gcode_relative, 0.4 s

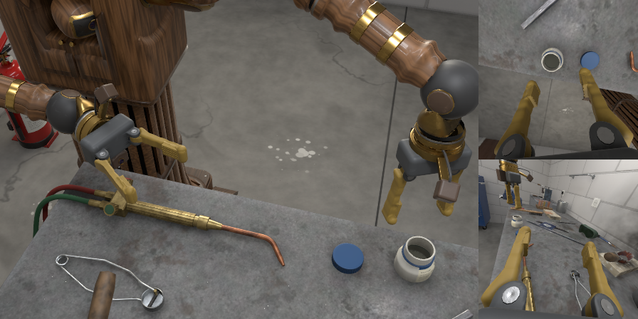R 449 322 166, 41 91 0, 91 -41 0, 90. L 383 712 134, 10 5 -99, 44 -90 0, 70. Camera 915 596 761, -65 -20 -74, -28 96 -1

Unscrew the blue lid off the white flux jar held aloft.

T2 G91 G1 X-8.8 Y-11.9 Z15.5
